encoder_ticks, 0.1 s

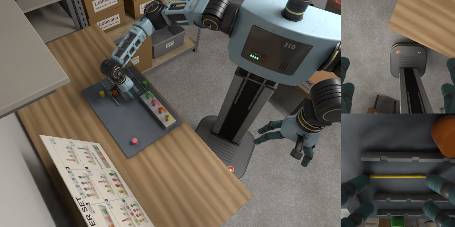R joints -21 67 6 87 -105 92 -74, 276 -513 19, -31 13 -94, -38 -92 0, 60, tips 19 -38 120, 19 38 119, -19 38 120, -19 -37 120. L joints 102 37 -76 101 -76 109 -22, 433 127 370, 0 0 -100, 0 -100 0, 112, tips 19 66 131, 19 -66 131, -19 -66 131, -19 66 131. Torso joints 784. Base. Camera 830 -38 965, -48 -22 -85, -48 88 4
1810,2812,2111,3036,849,3094,1210,60,19,-38,120,19,38,119,-19,38,120,-19,-37,120,3208,2474,1184,3203,1186,3284,1794,112,19,66,131,19,-66,131,-19,-66,131,-19,66,131,784,0,0,2048

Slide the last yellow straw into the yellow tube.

1818,2808,2100,3031,846,3092,1208,43,19,-30,114,19,29,113,-19,30,114,-19,-30,114,3209,2473,1184,3202,1187,3285,1793,112,19,66,131,19,-66,131,-19,-66,131,-19,66,131,784,0,0,2048
